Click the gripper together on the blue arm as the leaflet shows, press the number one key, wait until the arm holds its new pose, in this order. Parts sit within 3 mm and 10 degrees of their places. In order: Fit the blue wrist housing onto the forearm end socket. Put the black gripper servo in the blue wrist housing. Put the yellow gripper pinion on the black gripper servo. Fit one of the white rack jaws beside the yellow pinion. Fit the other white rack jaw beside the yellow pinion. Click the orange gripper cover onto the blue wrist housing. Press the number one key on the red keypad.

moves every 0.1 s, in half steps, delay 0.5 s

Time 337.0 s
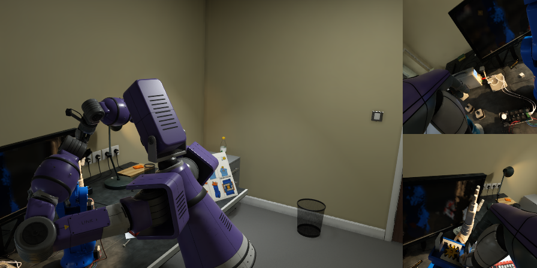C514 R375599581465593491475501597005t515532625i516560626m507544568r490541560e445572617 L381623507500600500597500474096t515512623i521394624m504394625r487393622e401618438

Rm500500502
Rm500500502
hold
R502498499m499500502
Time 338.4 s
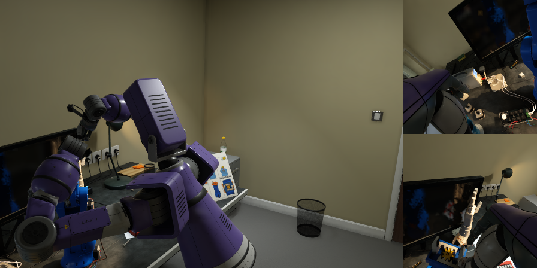C514 R377595582465593490475500597013t515527624i515567626m506543574r490540566e447570617 L381623507500600500597500474096t515512623i521394624m504394625r487393622e402617438

R539492508508452488500e536510532
R539494506511452488500e535508528
R539494506512450490500
R542494506513450491500
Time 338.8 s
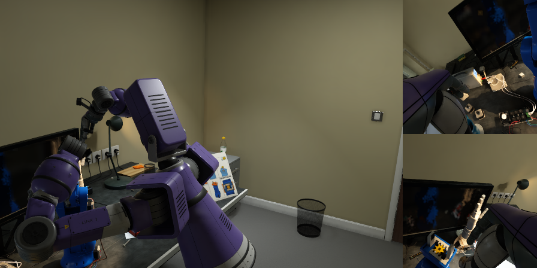C514 R383589583475596486451500587012t515528624i515567626m506543574r490540566e452569621 L381623507500600500597500474096t515512623i521394624m504394625r487393622e402617438

R541494507512452492500
R536494505512450492500
R530496504513452494500
R524496503513456494500
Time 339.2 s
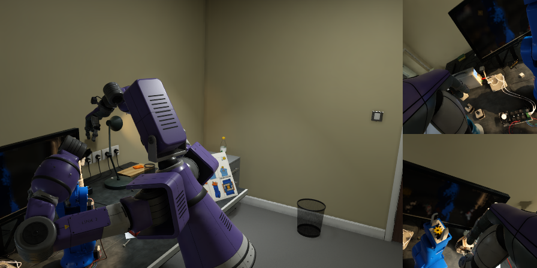C514 R392587585488598487424500564012t515528624i515567626m506543574r490540566e459571628 L381623507500600500597500474096t515512623i521394624m504394625r487393622e402618438

R518496503510464496500
R511498501506478498500
hold
R500502500500498500500
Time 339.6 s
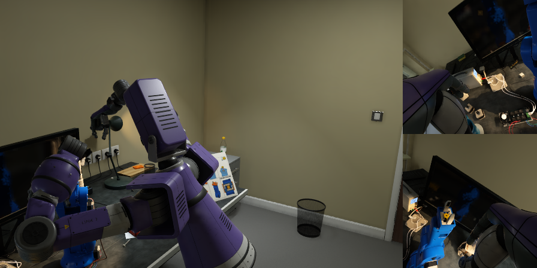C514 R400586586497600494406500534012t515528624i515567626m506543574r490540566e464575633 L381623507500600500597500474096t515512623i521394624m504394625r487393622e402617438

hold
hold
hold
B498500501
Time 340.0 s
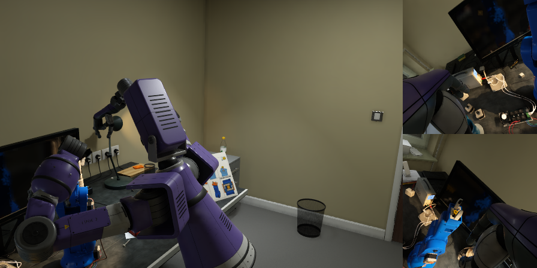C514 R403586587500600500401500513012t515528624i515567626m506543574r490540566e466577635 L381623507500600500597500474096t515512623i521394624m504394625r487393622e402617438

B495499504
B492498506
B489497509
B485496512
B481495515
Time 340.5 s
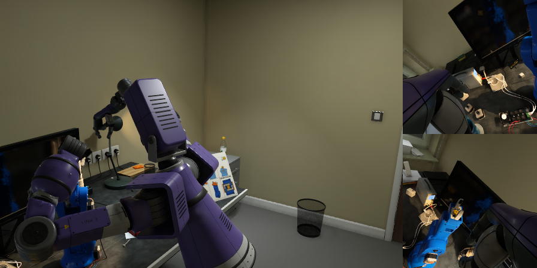C514 R403586587500600500401500512012t515528624i515567626m506543574r490540566e466577635 L381623507500600500597500474096t515512623i521394624m504394625r487393622e402617438

B478494517
B474493520
B471492523
B468491525
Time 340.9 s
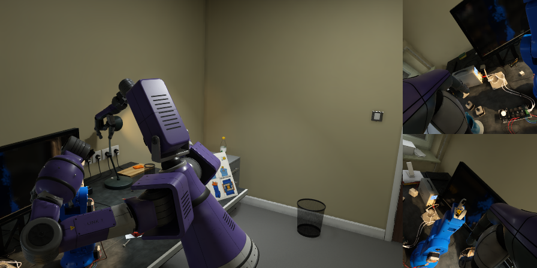C514 R406586585500600500401500510012t515528624i515567626m506543574r490540566e467577635 L385623504500600500597500476096t515512623i521394624m504394625r487393622e406617436

B465490527
B461489530
R503498501 B459488532
B456487535
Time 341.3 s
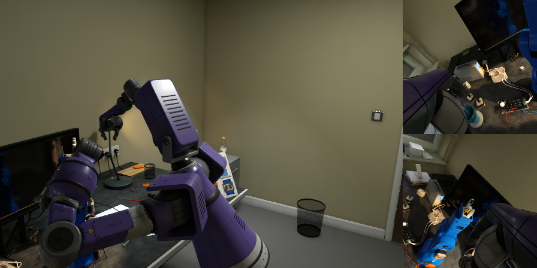C514 R412586580500600500400500505012t515528624i515567626m506543574r490540566e471577633 L396624499500600500598500481096t515512623i521394624m504394625r487393622e419617432

B453487537
B450486539
B449485540
B445484543
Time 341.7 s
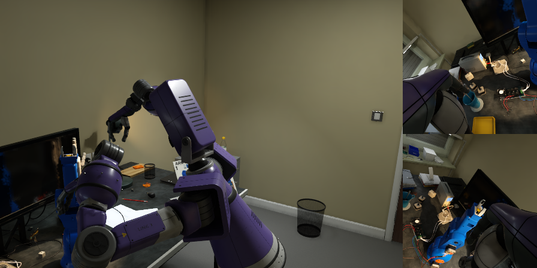C514 R423586574500600500400500497012t515528624i515567626m506543574r490540566e477577632 L414624491500600500599500489096t515512623i521394624m504394625r487393622e441617427

B443483545
B440482548
B439482548
B436481550
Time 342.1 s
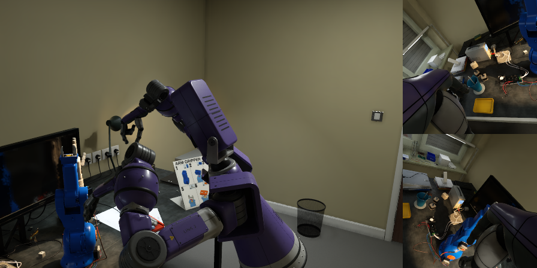C514 R438586566500600500401500486012t515528624i515567626m506543574r490540566e486577630 L438623483500600500600500500096t515512623i521394624m504394625r487393622e471618422

B435480551
B433480553
B432479554
B431479554
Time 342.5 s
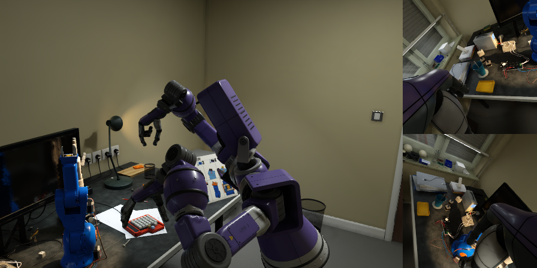C514 R458586559500600500404500473012t515528624i515567626m506543574r490540566e496577629 L468623477500600500599500513096t515512623i521394624m504394625r487393622e508618421

B430478555
B429478556
B425477560
B426478559
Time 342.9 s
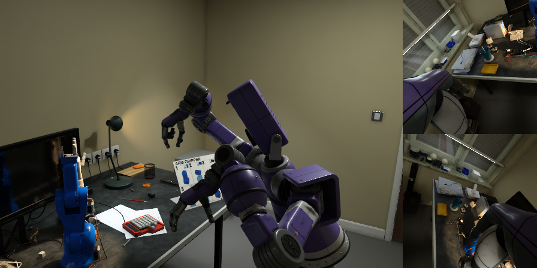C514 R481586555500600500409500459012t515528624i515567626m506543574r490540566e508577629 L504623475500600500596500528096t515512623i521394624m504394625r487393622e552618426

B425477559
B424476559
B424476560
B424477560
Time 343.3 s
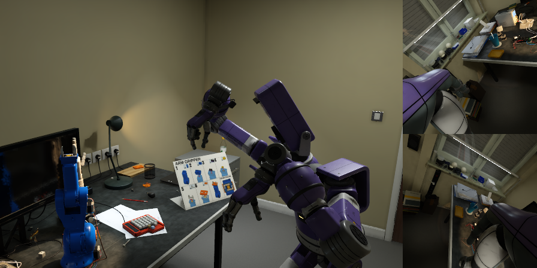C514 R506586554500600500417500445012t515528624i515567626m506543574r490540566e521577632 L542624479500600500590500543096t515512623i521394624m504394625r487393622e597618438

B424477560
B424476560
B424476561
B424476560
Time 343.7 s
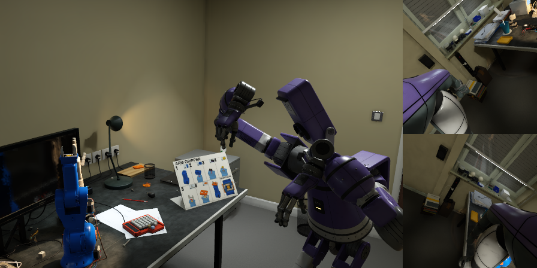C514 R534586558500600500428500431012t515528624i515567626m506543574r490540566e535577637 L581624490500600500581500558096t515512623i521394624m504394625r487393622e642618459

B423476561
B424477559
B425477559
B426477559
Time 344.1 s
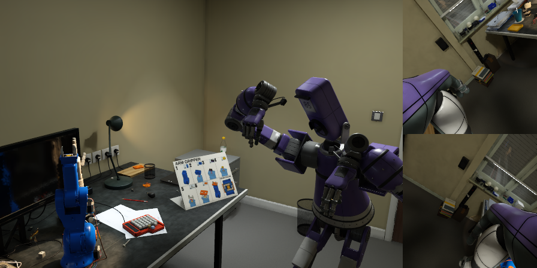C514 R560586566500600500441500420012t515528624i515567626m506543574r490540566e547577644 L619623508500600500570500571096t515512623i521394624m504394625r487393622e684618488

B427477558
B428478557
B431479555
B432480554
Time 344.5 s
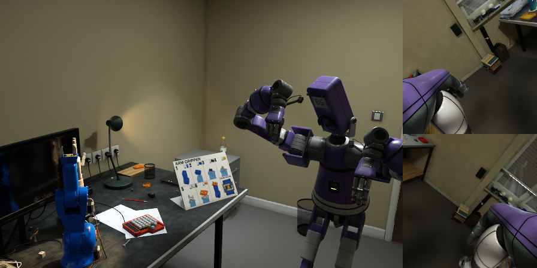C514 R584586579500600500455500411012t515528624i515567626m506543574r490540566e558577653 L652623532500600500557500582096t515512623i521394624m504394625r487393622e719618523

B433480552
B436481550
B438481549
B439482548
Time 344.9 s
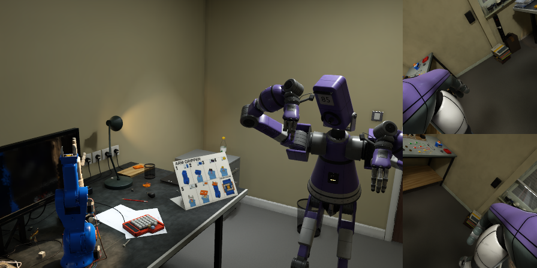C514 R604586595500600500471500404012t515528624i515567626m506543574r490540566e566577664 L679623560500600500542500591096t515512623i521394624m504394625r487393622e748618563

B441482547
B442483545
B445484543
B448485540
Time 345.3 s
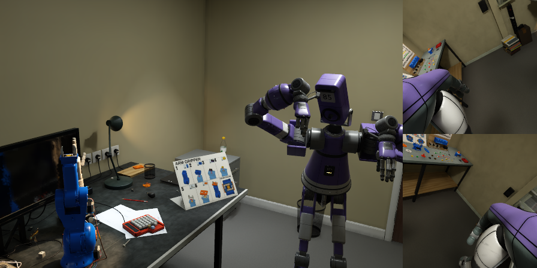C514 R621586612500600500486500401012t515528624i515567626m506543574r490540566e573577675 L700623588500600500528500596096t515512623i521394624m504394625r487393622e767618602

B451486539
B454487536
B457488534
B460488532
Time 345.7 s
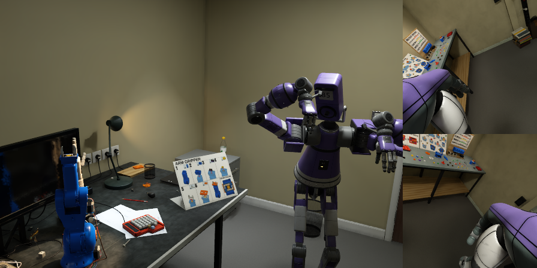C514 R632586629500600500499500400012t515528624i515567626m506543574r490540566e577577685 L714623616500600500515500599096t515512623i521394624m504394625r487393622e779618640

B462489530
B465490527
B468492525
B472493522
